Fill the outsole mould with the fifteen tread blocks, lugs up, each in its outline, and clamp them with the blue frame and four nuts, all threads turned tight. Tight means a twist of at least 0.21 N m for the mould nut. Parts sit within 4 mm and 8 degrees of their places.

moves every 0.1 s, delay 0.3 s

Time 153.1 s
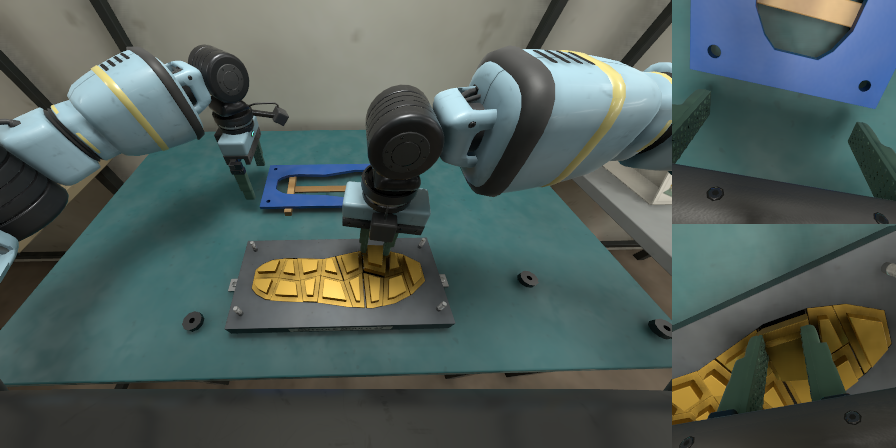C552 R517586301500600500599500483028e593525289 L453589351500600500502500400110e405542291 E500552

R500505500
R500505500
R500505499
R499503499
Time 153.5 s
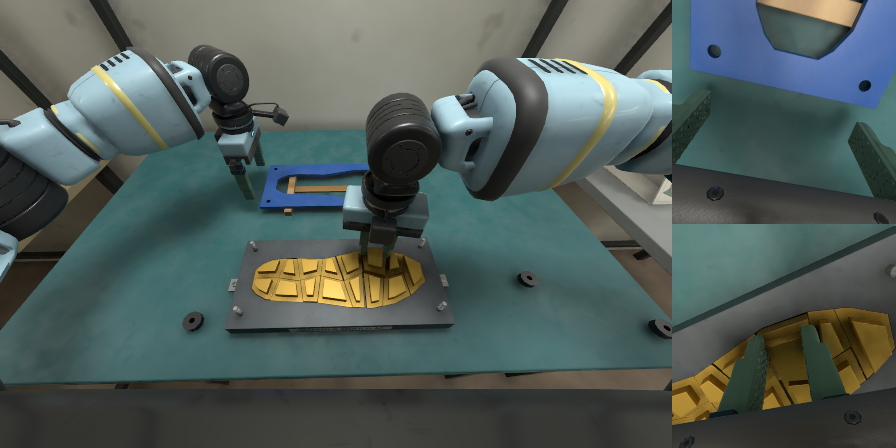C552 R517588301500600500599500483028e593526289 L453589351500600500502500400110e405542291 E500552

hold
R500499500
hold
hold
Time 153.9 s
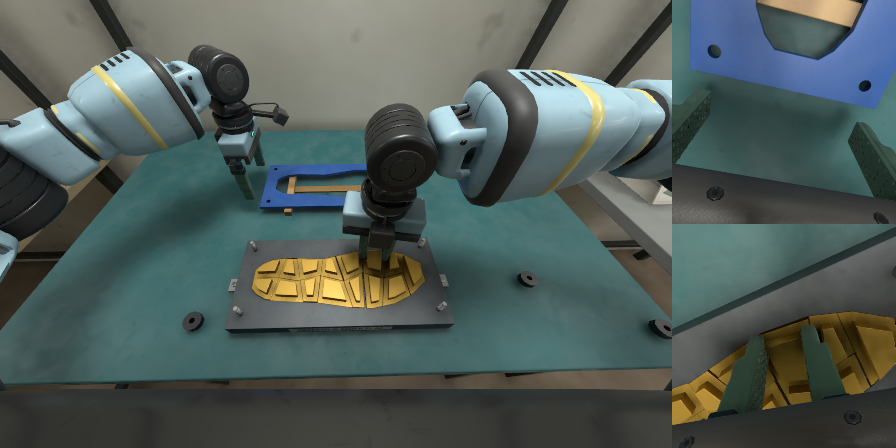C552 R517591300500600500599500483028e593528290 L453589351500600500502500400110e405542291 E500552

R500500500500500501510
R500500500500500500506
R500500500500500500500
hold
hold
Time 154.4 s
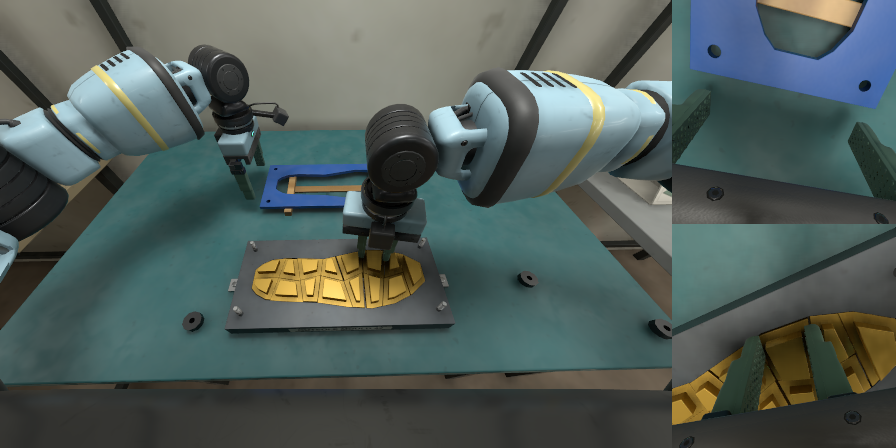C552 R517591301500600500599500483037e593528290 L453589351500600500502500400110e405542291 E500552

hold
R500495500
R501490502500499500500
R505488508500493500500
R509490516500485500540
R515494527500474500540e510513499
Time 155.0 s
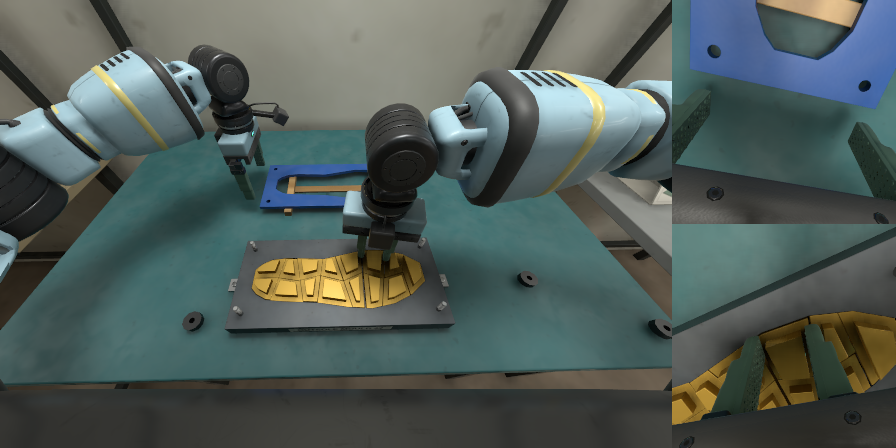C552 R517590301500600500599500483034e593528289 L453589351500600500502500400110e405542291 E500552

R521499536499465500540
R524501540499461500540
R523500541500460500540
R523500541500460500526
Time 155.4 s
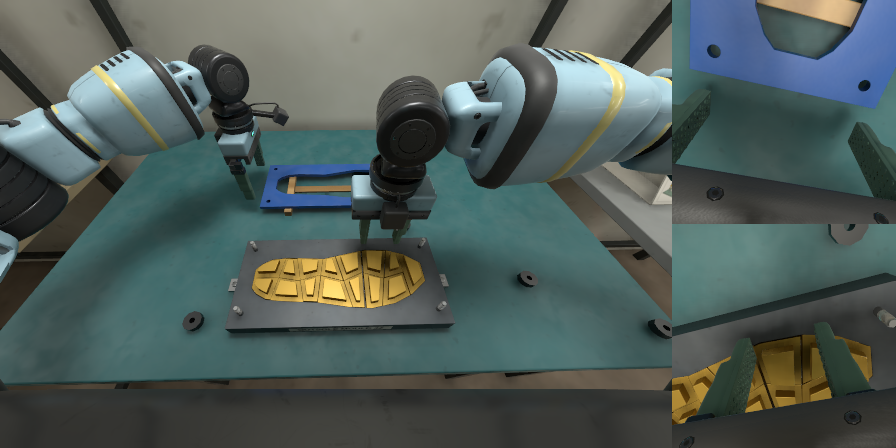C552 R521586308500600501600500505055e596529289 L453589351500600500502500400110e405542291 E500552

R524501541500460500500
R524501542500459500500e498502501
R523500541500459500500e494501503
R522500540500460500500e491501504
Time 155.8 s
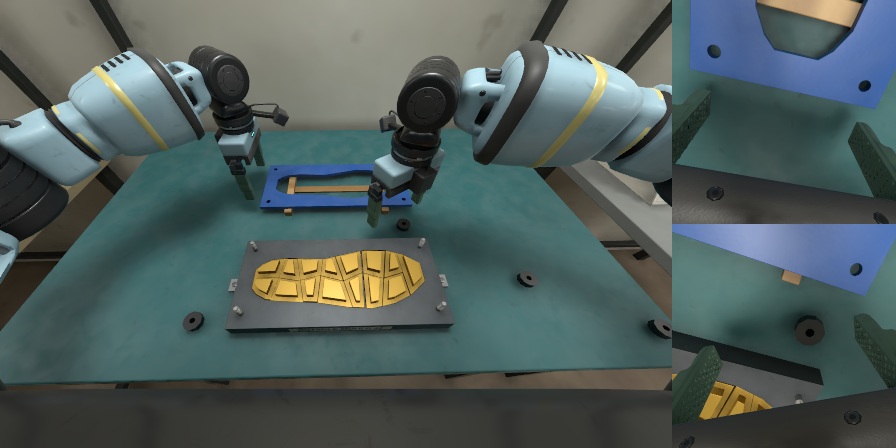C552 R531586325499600500581501559110e599534288 L453589351500600500502500400110e405543291 E500552

R521503537500463500500e489502505
R518505533500468500500
R512508523500477500500
R506508512501488500500
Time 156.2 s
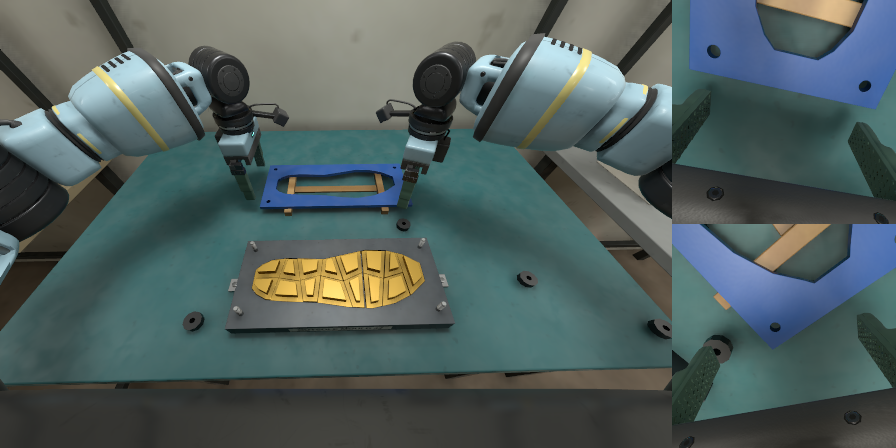C552 R542586343500600499534501594110e597535289 L453589351500600500502500400110e405543291 E500552

R501505504501496500500
R500502501
hold
hold
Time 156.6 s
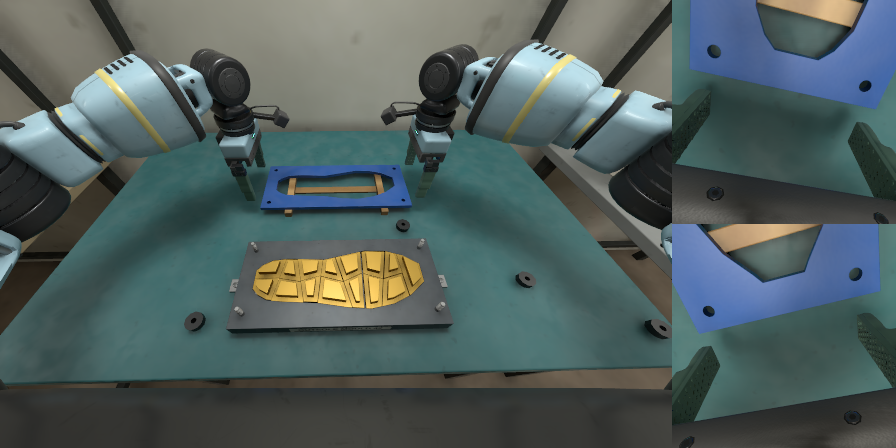C552 R547590353500600499500501600110e593538291 L453590352500600500502500400110e405543291 E500552

hold
R499501500500499500500 L501501500
R498504501 L502504500
R497508501 L503508500
R497510501501499500500 L503511501
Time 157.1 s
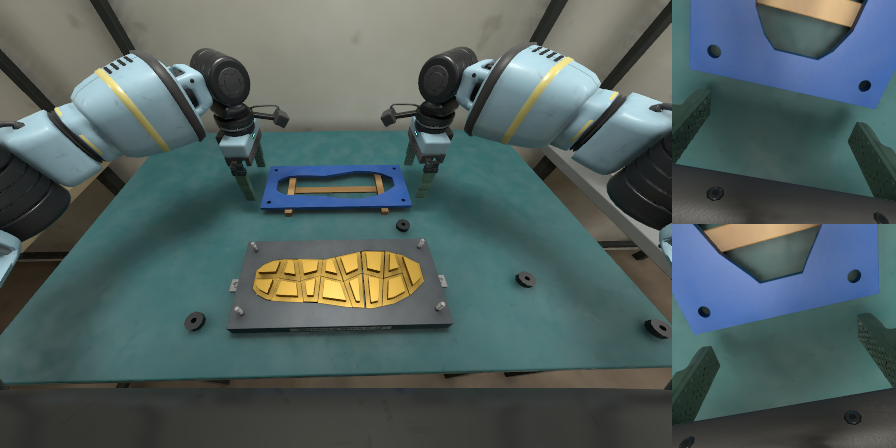C552 R547590353500600500499500600110e592538291 L453590352500600500502500400110e405543291 E500552

R498509501 L502510501
R499507500500500500500 L502507500
R497504500 L503503500
R495501500 L504501500
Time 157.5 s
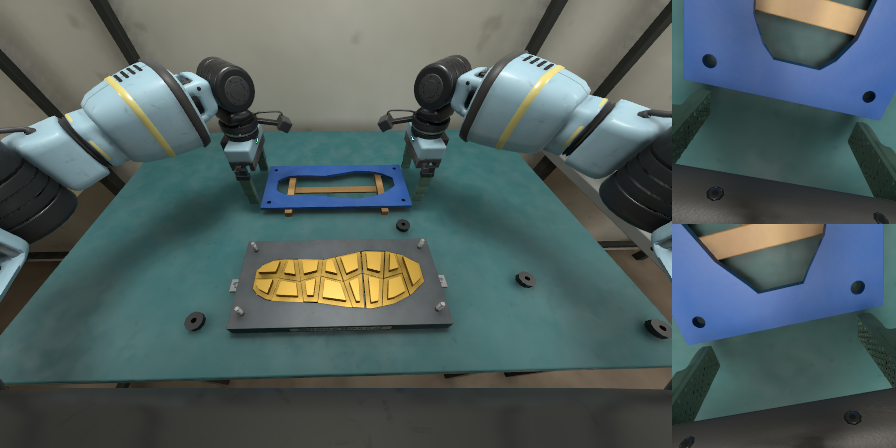C552 R546594354500600501498499600110e592540291 L454594352500600500502500400110e406544292 E500552

L503500500
R495500500 L504500500
hold
hold
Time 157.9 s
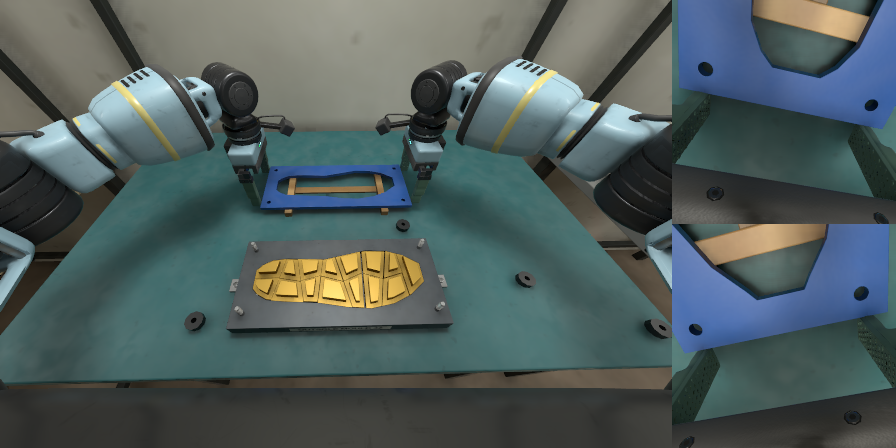C552 R546595354501600500498500600110e591541292 L455595352499600500502500400110e407545292 E500552

R494499499 L505499500
R491499499 L508499500
R490494499 L509494499
R489486497 L510486498
R489477489 L512477490
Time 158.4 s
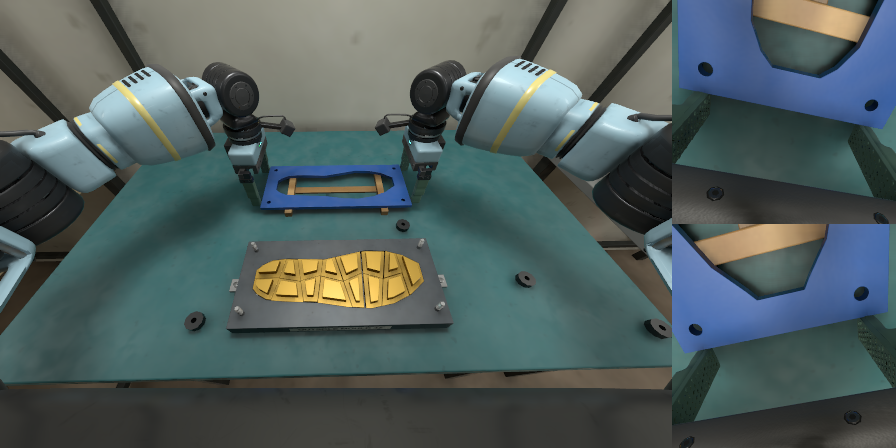C552 R546595354501600500498500600110e591540292 L455595352499600500502500400110e407545292 E500552

R489471477 L512471477
R489473463 L512473464
R489481452 L512480452
R489489445 L513489445
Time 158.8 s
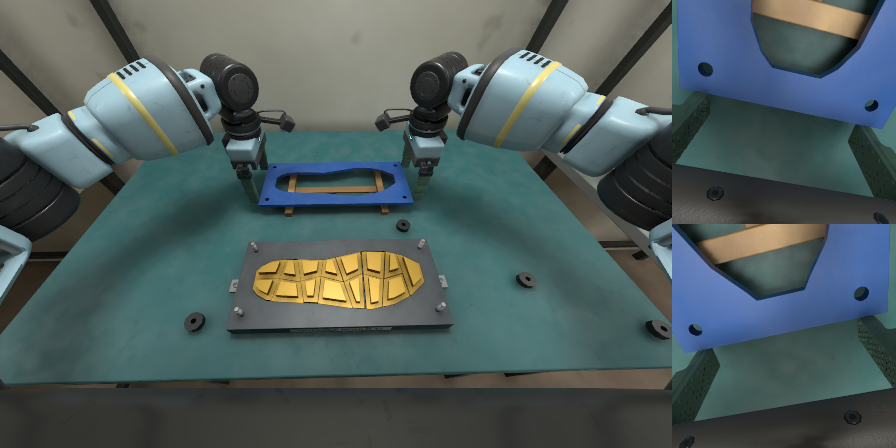C552 R546591352503600500498500600110e592538291 L455591350497600500502500400110e407543291 E500552

R490494443 L512494443
R490496442500500504500 L512496443
R490496442 L512497443
R491497442 L512498443
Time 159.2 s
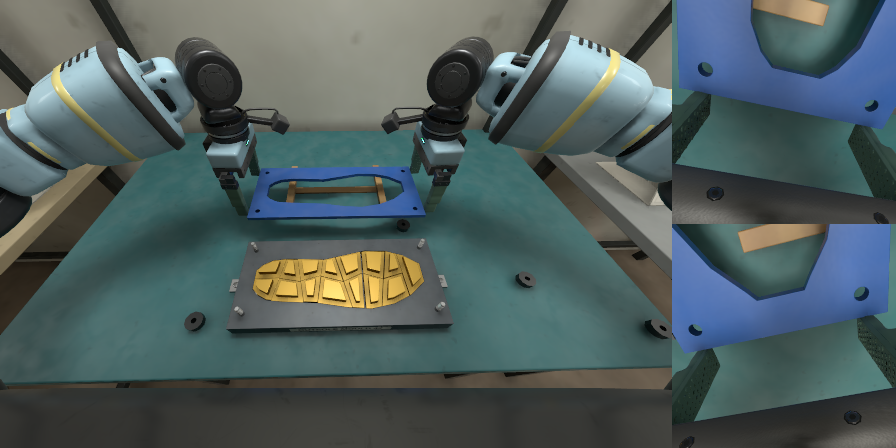C552 R546584334503600500498500600110e604536286 L455584332496600500502500400110e396542287 E500552

R491497443 L511498443
R491498448 L510498448
R491499458 L510499458
R491500471 L510500471
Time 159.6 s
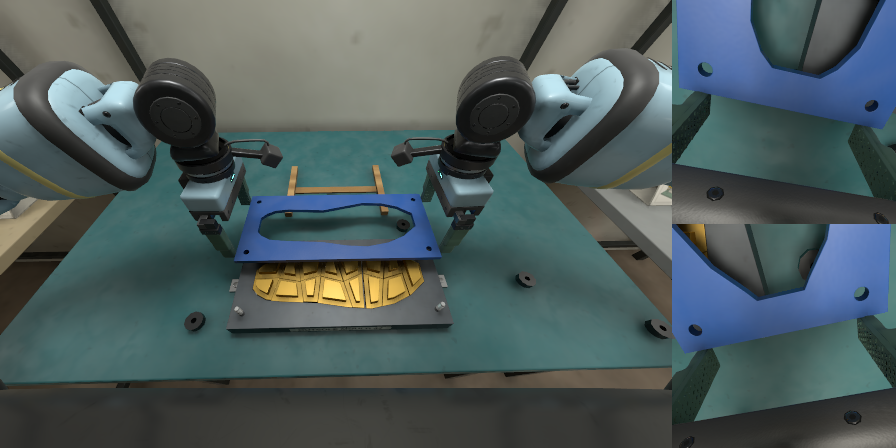C552 R546584310504600500498500600110e614537279 L455583308496600500502501400110e387544281 E500552

R491500484 L509501484
R491500493 L509500493
hold
R492498499
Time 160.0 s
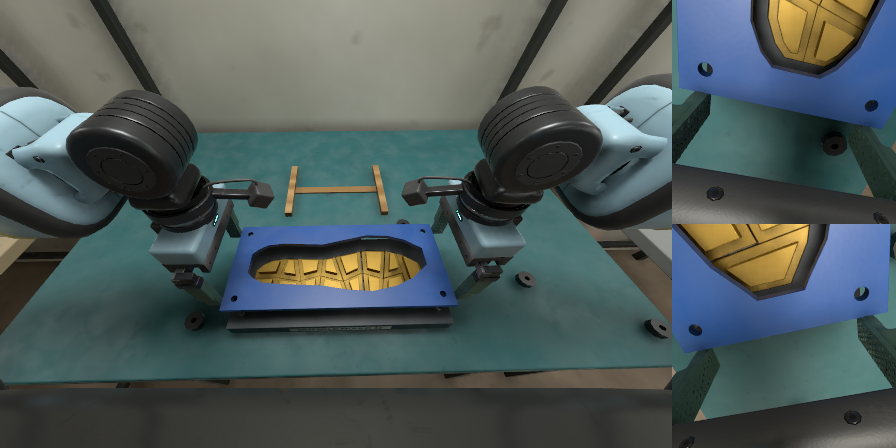C552 R546584293504600500498500600110e619538275 L456584291496600500502501400110e383545278 E500552

L508498500
L508498500
hold
hold
R493498500
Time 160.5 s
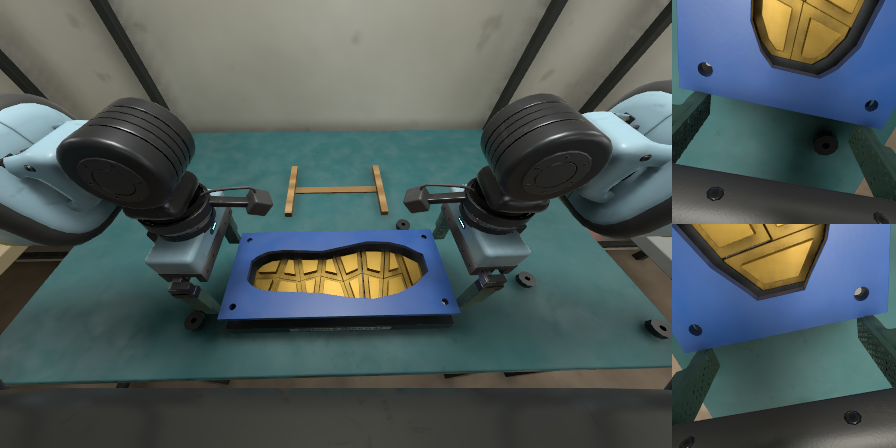C552 R546585291503600500498500600110e619538274 L456584289497600500502500400110e383545278 E500552

L509498500
R493498500
L509499500
R493500500 L509500500
R493503500 L509503500
R492504500 L509505500
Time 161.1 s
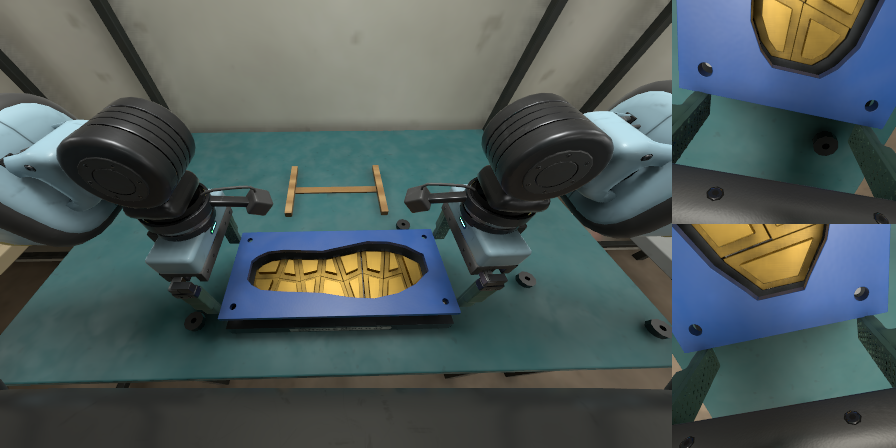C552 R546585291503600500498500600110e619538274 L456584289497600500502500400110e383545278 E500552

R492504500 L508505500
R492502500 L508503500
R492500499
hold
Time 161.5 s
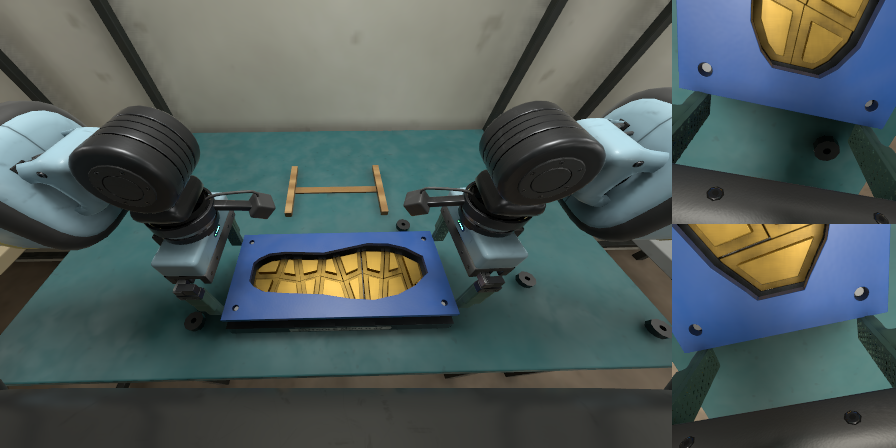C552 R547586291503600500498501600110e620539274 L456586289497600500502500400110e383546278 E500552

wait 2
R492499500
R492500500 L508499500
R492501500 L508502500
R492504500 L508504499
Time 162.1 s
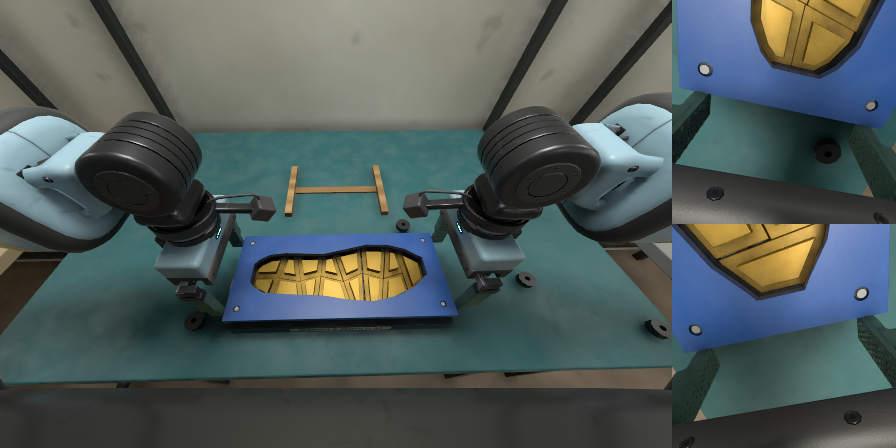C552 R547587291503600500498500600110e620540274 L456587289497600500502500400110e383547278 E500552

R492505499 L508505499
R492504499 L508504500
R492502500
L508500500
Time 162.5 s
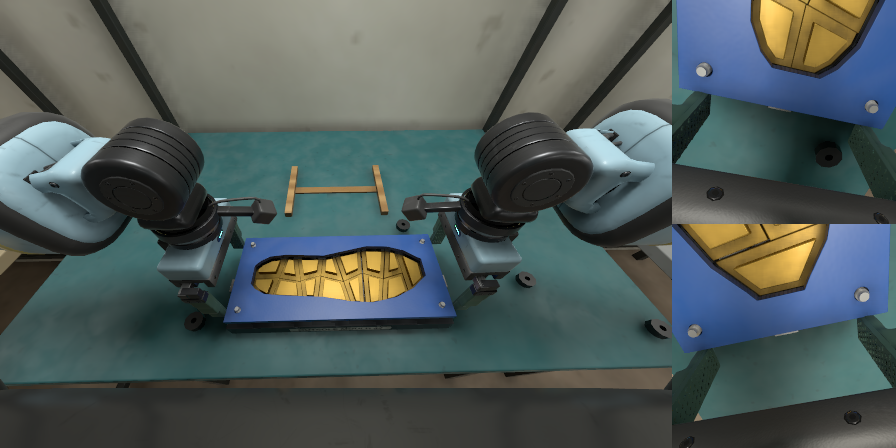C552 R547589291503600500498501600110e620540274 L456589289497600500502500400110e383547277 E500552

hold
hold
hold
hold
